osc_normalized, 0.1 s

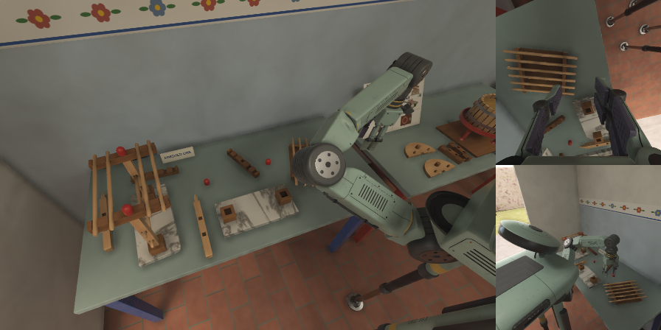R 520 -159 1064, 4 5 -100, -78 62 0, 50. Base. Camera 349 509 1590, 49 -41 -76, -64 -77 0

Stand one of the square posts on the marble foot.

[0.062, 0.133, -0.016, 0.010, -0.002, 0.103, 0.17, 0.000, 0.000, 0.000]
